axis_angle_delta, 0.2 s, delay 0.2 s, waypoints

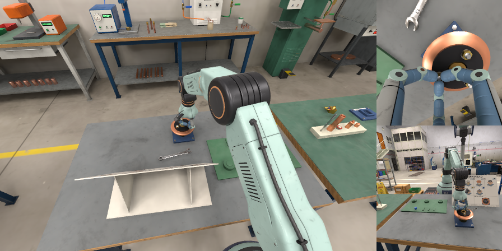R 609 90 949, 0 0 -100, 97 25 0, 8, tips 0 -12 132, 10 6 133, -11 5 132. Base. Camera 49 195 1551, 67 -13 -73, -18 -98 0

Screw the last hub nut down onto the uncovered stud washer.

position: 0.1 0.0 -0.1; rotation: 0.01 0.00 -1.00 54.0; gripper: 0.0; thumb: 0.0 0.6 -0.3; index: -0.9 -0.6 -0.7; middle: 0.8 -0.4 -0.6
base: 0.0 0.0 0.0
